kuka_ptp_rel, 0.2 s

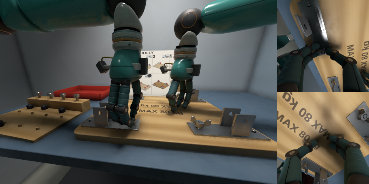R joints 107 52 -76 101 91 -85 116, 497 -84 35, 1 1 -100, 73 -68 1, 33, tips 0 -25 146, 12 25 147, -12 25 147. L joints 104 50 -72 122 -91 90 76, 389 59 43, 1 0 -100, 95 -31 1, 17, tips 0 17 145, 12 -17 147, -12 -17 147. Torso joints 400. Base. Camera 189 12 156, 96 12 -25, 13 -99 0

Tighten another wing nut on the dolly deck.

R: GRIP(38.8)
L: PTP_REL {A1 -0.09, A2 0.00, A3 0.15, A4 -0.17, A5 -0.02, A6 0.06, A7 -10.83}
L: GRIP(19.4)
